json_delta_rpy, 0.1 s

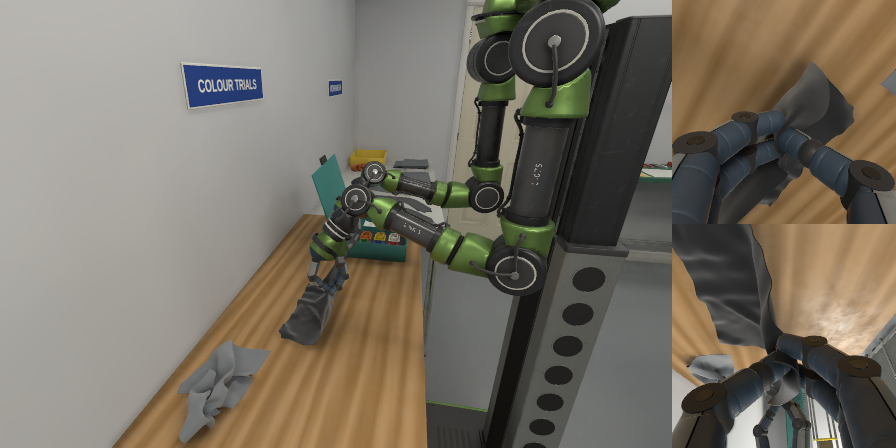R 454 -59 1032, -4 56 -83, -100 -8 0, 0, tips 0 -2 144, 12 4 147, -12 5 147. L 462 157 1013, 4 -1 -100, 89 46 3, 0, tips 0 4 142, 12 -8 145, -12 -8 145. Base. Camera 290 879 1494, 19 -90 -38, -98 -20 0

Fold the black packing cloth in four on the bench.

{"right": {"position": {"x": -8.3, "y": 0.9, "z": -8.2}}, "left": {"position": {"x": -7.1, "y": -0.3, "z": -7.1}}}
